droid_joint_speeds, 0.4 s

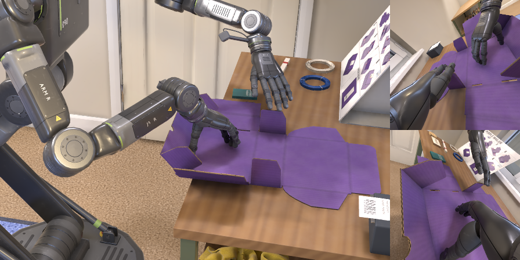R joints 36 24 -53 102 36 -63 7, 460 -16 775, 1 3 -100, 67 74 3, 96, tips 15 -10 123, 21 106 124, 4 107 125, -12 107 122, -28 103 103. L joints 56 42 -59 77 93 -54 -42, 562 174 824, 1 -14 -99, -48 87 -12, 30, tips 55 -104 74, 27 -143 97, 5 -154 100, -18 -145 98, -40 -123 85. Torso joints 290. Base. Camera 706 -1428 1662, -17 85 -50, 98 21 2

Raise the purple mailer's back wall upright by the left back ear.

[0.00, 0.00, 0.00, 0.00, 0.00, 0.00, 0.00, 0.09, 0.000, 0.000, 0.000, 0.000, 0.000, 0.000, 0.002, -0.003, 0.000, 0.000, 0.000, 0.000, 0.000, 0.000, 0.000, 0.29, -0.22, -0.04, -0.17, -0.06, -0.32, -0.46, 0.69, 0.000, 0.000, 0.000, 0.000, 0.000, 0.000, -0.002, -0.002, 0.000, 0.000, 0.000, 0.000, 0.000, 0.000, 0.000, 0.000, 0.000, 0.000, 0.000]
